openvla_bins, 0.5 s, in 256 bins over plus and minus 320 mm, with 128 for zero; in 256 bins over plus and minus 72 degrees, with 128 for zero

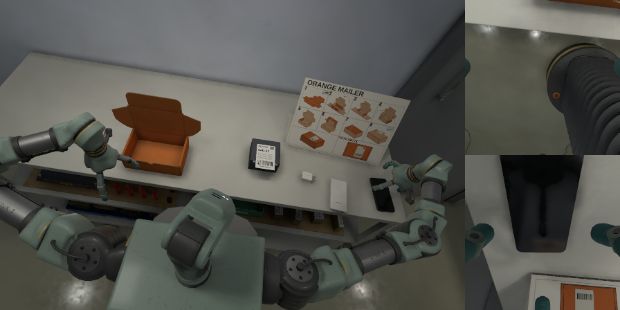R 624 107 1069, -7 26 96, -82 -56 9, 104, tips 0 -60 147, 52 30 147, -52 30 147. L -400 66 877, -9 55 83, 87 -36 33, 142, tips 0 83 146, 71 -41 146, -70 -40 146. Base. Camera 1754, 9 -54 -84

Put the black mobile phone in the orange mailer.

128 133 134 128 128 128 187 128 128 128 128 128 128 128 128 128 128 128 128 128 128 128 255 128 128 128 128 128 128 128 128 128 128 128 128
